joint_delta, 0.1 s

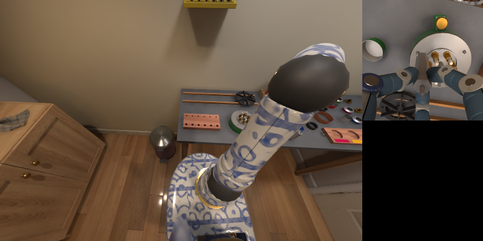R joints 28 17 -20 99 7 65 -115, 375 -305 180, 1 0 -100, 41 91 0, 12, tips 0 -14 146, 12 7 146, -13 8 146. Torso joints 536. Base. Camera 11 147 671, 56 -3 -83, -5 -100 0

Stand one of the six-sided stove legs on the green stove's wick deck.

R504504502512501483482506t500525485i470482475m530483476 B500500500
